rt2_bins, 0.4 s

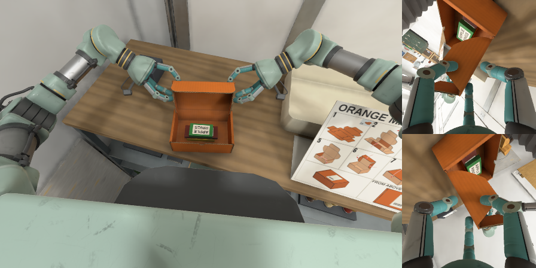R 529 -71 1021, -19 76 -62, -48 48 74, 50, tips 0 -33 146, 29 16 147, -28 17 147. L 516 147 1021, -12 -78 -62, 43 52 -74, 50, tips 0 33 147, 29 -16 146, -29 -17 146. Base. Head 5 60. Camera 94 7 1478, 50 5 -87, 9 -100 0

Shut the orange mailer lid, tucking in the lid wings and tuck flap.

0 128 128 129 128 128 128 165 128 128 128 128 129 128 128 128 128 128 128 128 128 128 128 164 128 128 128 128 128 128 128 128 128 128 128 128 128 128
